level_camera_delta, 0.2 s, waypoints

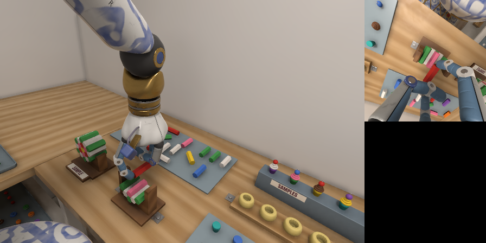R -59 326 361, 1 100 1, -78 0 62, 51, tips 0 29 103, 31 17 147, -31 18 147. Base. Camera 1252, 3 48 88, 100 -7 0

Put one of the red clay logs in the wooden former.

R502523479499500500485t500500500i494499498m506499499 B500500500
